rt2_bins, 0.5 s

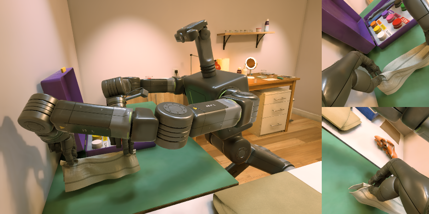R 491 185 111, 0 1 -100, 0 100 1, 0, tips 16 34 124, 24 47 125, 5 45 124, -10 43 56, -22 42 51. L 669 177 111, 0 -1 -100, -1 100 -1, 0, tips 17 -39 123, 24 -54 125, 7 -55 125, -10 -43 56, -22 -42 51. Base. Camera 541 753 440, -27 -91 -31, -95 30 -4

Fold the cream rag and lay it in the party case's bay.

0 100 114 166 128 128 128 255 128 128 128 128 128 128 128 128 128 128 128 128 128 128 128 101 115 166 129 127 128 255 128 128 128 128 128 128 128 128 128 128 128 128 128 128 128 128 128 128
